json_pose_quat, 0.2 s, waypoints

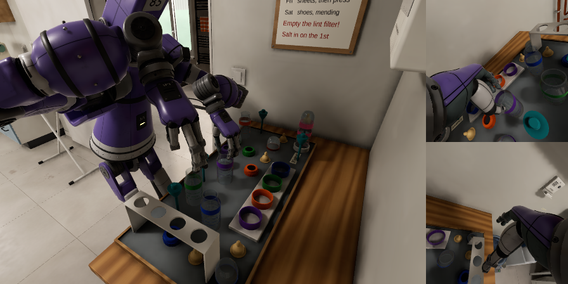R 477 -241 1224, 0 0 -100, 91 -42 0, 96, tips 15 -12 123, 24 105 124, 6 106 125, -10 40 66. L 418 20 1044, 0 0 -100, -96 27 0, 38, tips 15 -20 124, 24 -73 126, 6 -73 125, -10 -40 60. Base. Camera 733 -527 1477, -47 71 -53, 84 54 -2
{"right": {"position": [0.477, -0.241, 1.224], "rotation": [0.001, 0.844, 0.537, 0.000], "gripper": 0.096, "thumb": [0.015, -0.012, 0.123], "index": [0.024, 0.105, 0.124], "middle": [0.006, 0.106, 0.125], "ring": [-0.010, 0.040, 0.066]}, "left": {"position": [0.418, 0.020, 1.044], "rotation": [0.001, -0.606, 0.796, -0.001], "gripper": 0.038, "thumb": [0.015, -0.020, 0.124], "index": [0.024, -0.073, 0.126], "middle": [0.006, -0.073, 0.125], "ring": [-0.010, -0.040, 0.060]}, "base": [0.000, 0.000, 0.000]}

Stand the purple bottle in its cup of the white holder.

{"right": {"position": [0.478, -0.241, 1.224], "rotation": [0.001, 0.844, 0.537, 0.002], "index": [0.023, 0.106, 0.124]}, "left": {"position": [0.462, -0.011, 1.064], "rotation": [0.001, -0.606, 0.796, 0.000], "gripper": 0.023, "thumb": [0.017, -0.037, 0.120], "index": [0.023, -0.063, 0.123], "middle": [0.006, -0.064, 0.123], "ring": [-0.010, -0.041, 0.057]}}
